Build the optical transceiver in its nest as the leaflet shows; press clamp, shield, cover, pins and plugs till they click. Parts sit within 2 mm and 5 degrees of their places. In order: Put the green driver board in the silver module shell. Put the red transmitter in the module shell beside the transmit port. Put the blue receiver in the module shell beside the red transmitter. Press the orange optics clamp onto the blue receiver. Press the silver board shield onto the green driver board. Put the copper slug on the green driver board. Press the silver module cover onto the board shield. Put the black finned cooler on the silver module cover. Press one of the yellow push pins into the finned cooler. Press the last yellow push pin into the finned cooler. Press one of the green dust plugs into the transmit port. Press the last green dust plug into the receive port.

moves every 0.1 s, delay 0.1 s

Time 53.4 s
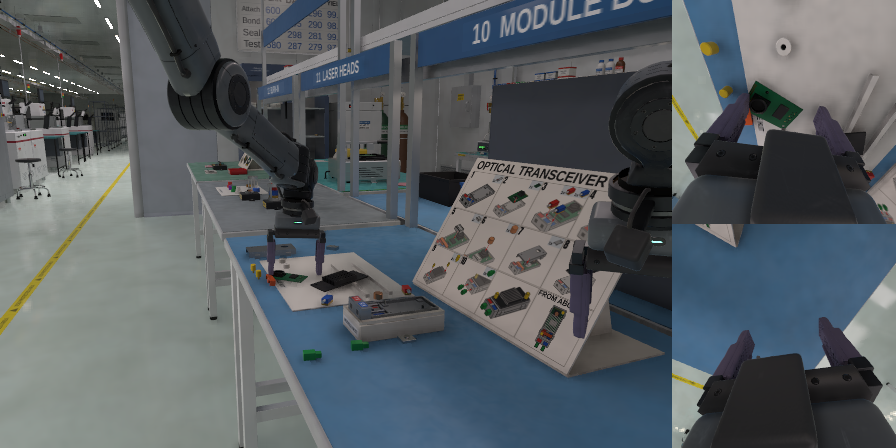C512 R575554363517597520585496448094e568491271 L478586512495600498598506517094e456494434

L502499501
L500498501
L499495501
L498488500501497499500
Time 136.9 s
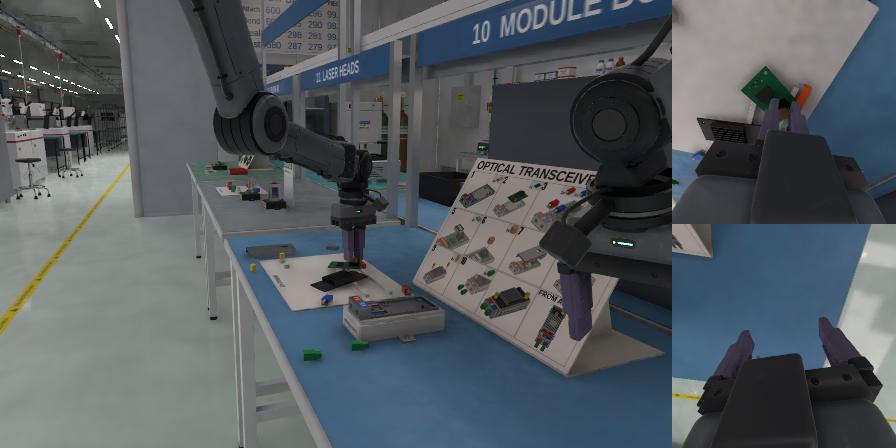C512 R571554357523597513563496422094e533491273 L510582528501600500587500549016e467505452

hold
hold
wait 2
L500500500500501500500
L499500499
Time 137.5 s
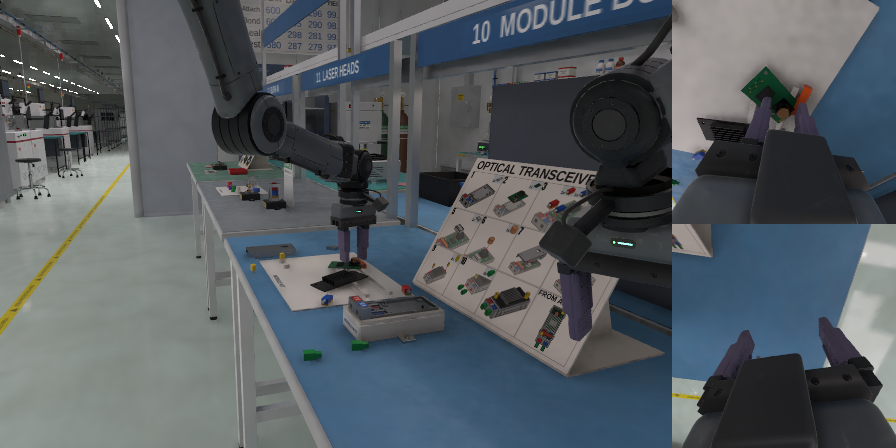C512 R571554357523597513563496422094e533491273 L510582529501600500587500549036e466505453

L498500498500502500500
L496501497500504500500
L496501497500505500500
L496500497500505500500
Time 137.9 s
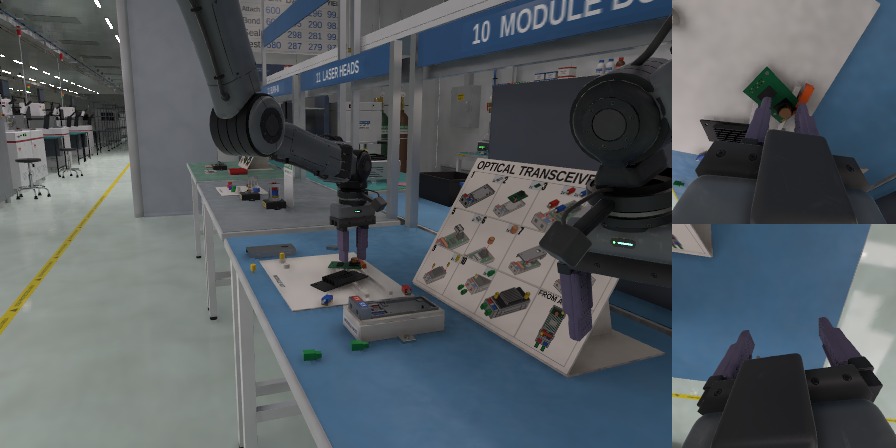C512 R571554357523597513563496422094e533491273 L509583528501600500589500545036e465505451

L497500498500504500500
L497500498500503500500
L497501498500502500500
L497501498
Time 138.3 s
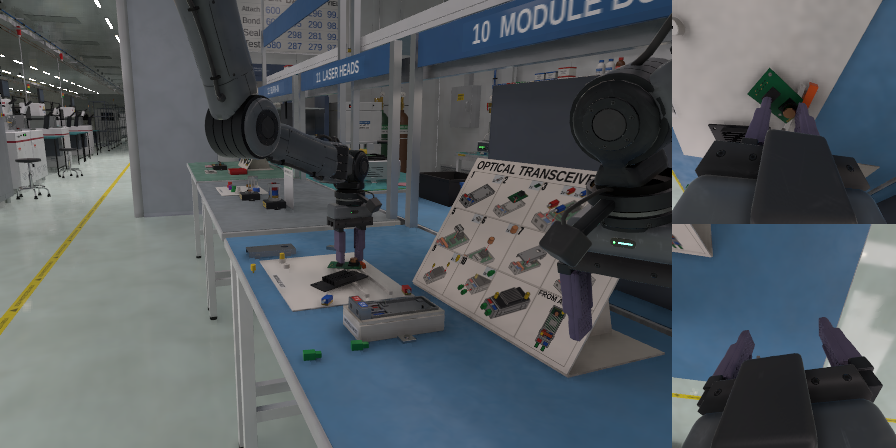C512 R571554358523597513563496422094e533491273 L508583527501600500592500540036e464506450

L497501498
L496502498499500501500
L495502498
L494503497
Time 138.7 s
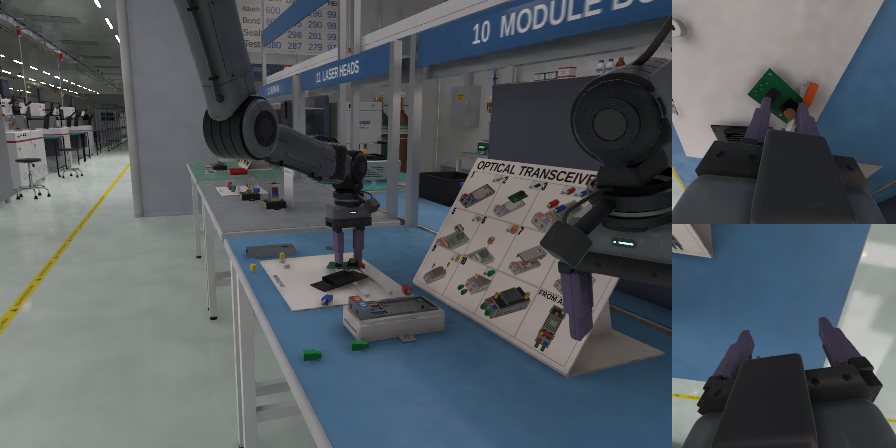C512 R571554358523596513563496422094e533491273 L507583526501600500592500539037e463506450

L493503497500500502500
L492504496
hold
L492504496
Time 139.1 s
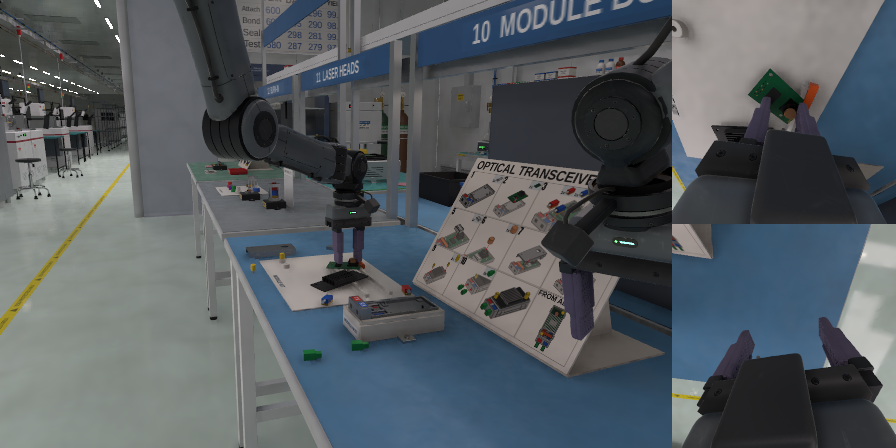C512 R571554358523596513563496422094e533491273 L507583526500600501592499539038e463506449

hold
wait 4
L493504496
L494503497
L497502498
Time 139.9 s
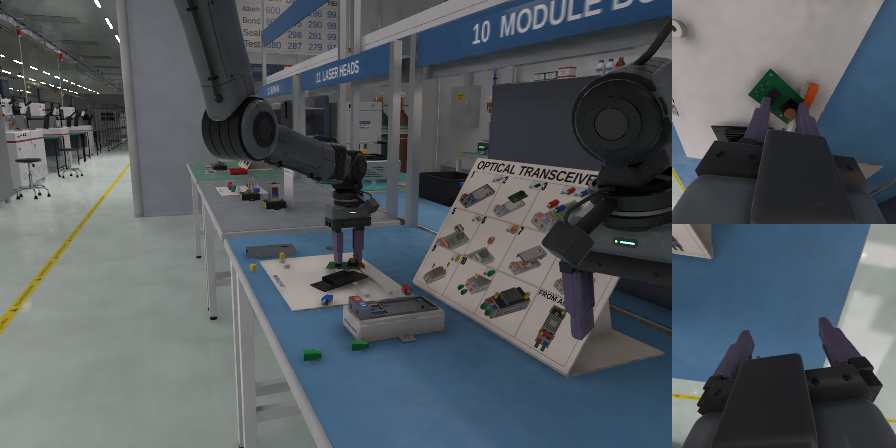C512 R571554358523596513563496422094e533491273 L507583526501600501592499539038e463506449

L500501500499500501500
L501500500499500500500
L501500500
L501498501
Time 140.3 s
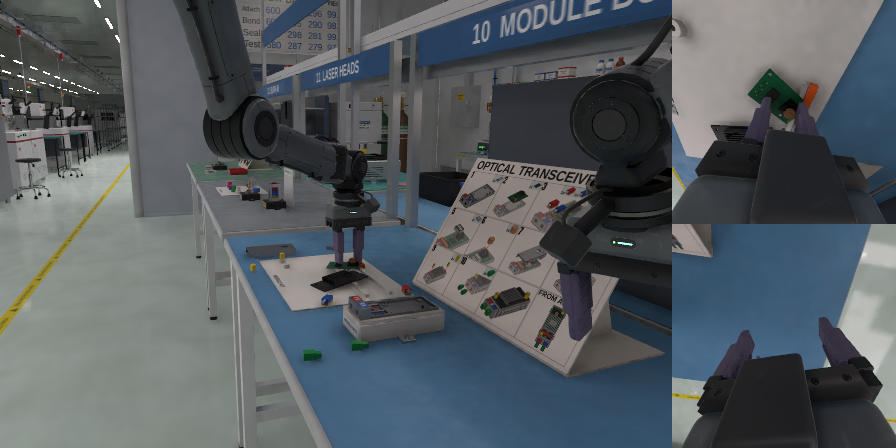C512 R571554358523597513563496423094e533491273 L507583526501600500592500540036e463506450

L501496501
L501493501
L502492500
L506494502
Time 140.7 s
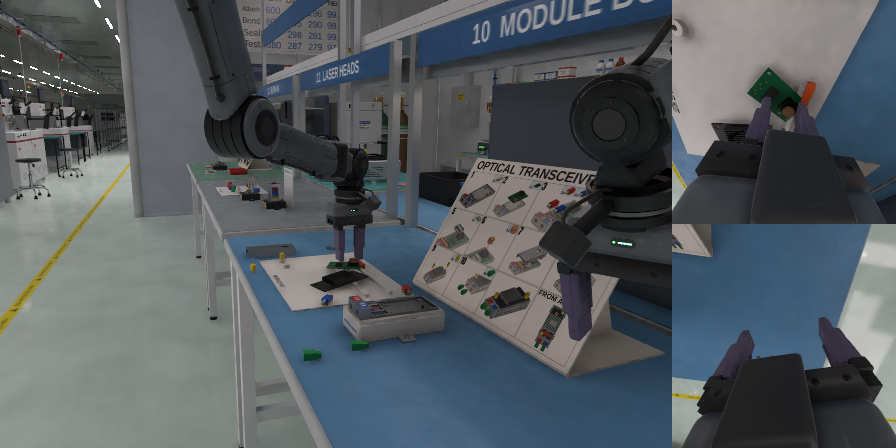C512 R571554357523597513563496422094e533491273 L508580527500600500592500539036e464506450

L510498504500500500464
L512499505
L512499505
L509503503
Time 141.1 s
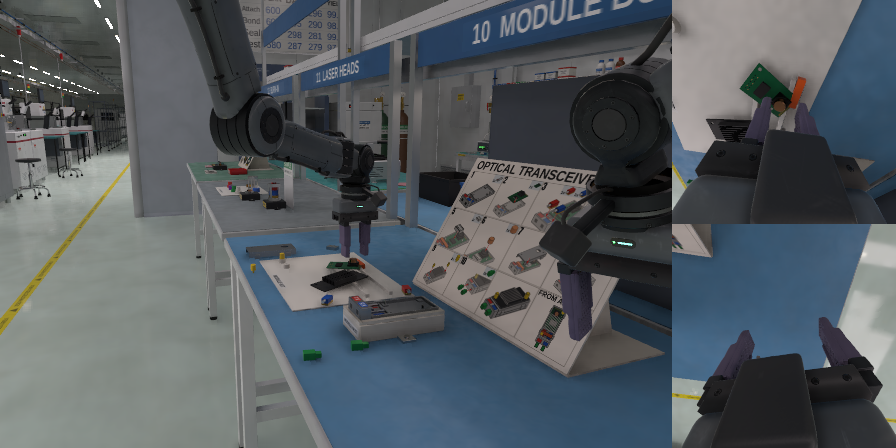C512 R571554358523597513563496422094e533491273 L512579528500600499592500539036e467504453

L507505502
L503507501
L501506501
L501505500
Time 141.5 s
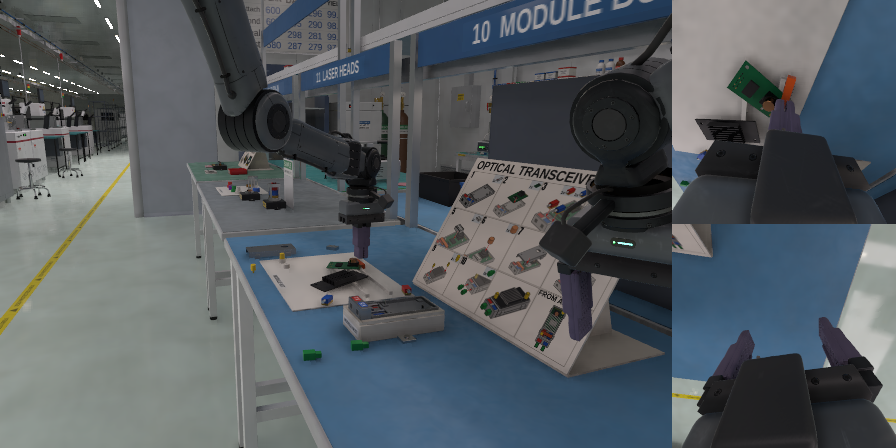C512 R571554357523597513563496422094e533491273 L515582529500600499592500539000e468503455

hold
L500501500
hold
hold
hold
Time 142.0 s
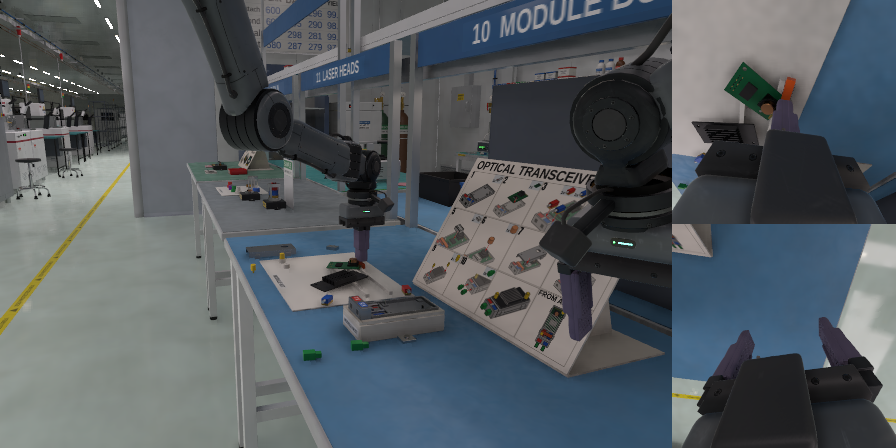C512 R571554357523597513563496422094e533491273 L515583529500600499592500539000e469503456

hold
L499500499
L498500499
L498500499
L498501499
L497501499
